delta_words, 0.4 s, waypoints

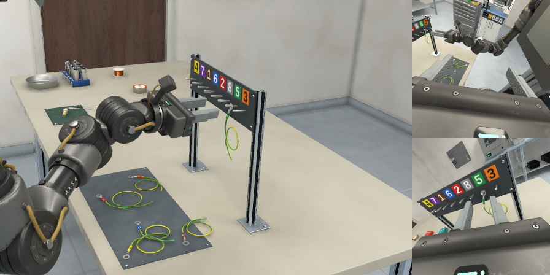R 14 387 1051, 79 8 60, 57 24 -78, 36. L -418 197 1176, 55 34 -76, -80 -5 -60, 110. Camera 666, 1 40 92, 100 -3 0

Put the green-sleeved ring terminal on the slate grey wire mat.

R right 1 down 1 away 3 tipaway 1 cw 1 tipleft 1 L right 0
